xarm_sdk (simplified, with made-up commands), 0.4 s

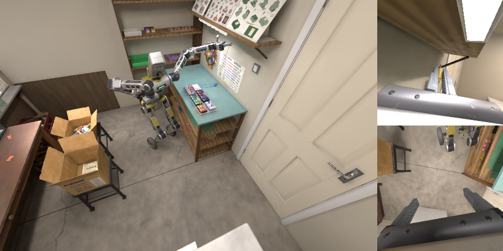R 370 -283 1110, 0 0 -100, 0 100 0, 110. L 419 624 1399, 93 13 33, 14 -99 0, 10. Base. Camera 1193 -726 1882, -47 49 -73, 71 71 2
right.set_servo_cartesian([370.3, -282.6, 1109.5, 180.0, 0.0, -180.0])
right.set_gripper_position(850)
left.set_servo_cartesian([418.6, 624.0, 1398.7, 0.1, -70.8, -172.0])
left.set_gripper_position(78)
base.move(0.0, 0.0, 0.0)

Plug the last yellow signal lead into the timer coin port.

right.set_servo_cartesian([370.2, -282.6, 1109.7, 180.0, 0.0, -180.0])
left.set_servo_cartesian([418.6, 623.9, 1398.8, 0.1, -70.8, -172.0])
left.set_gripper_position(0)
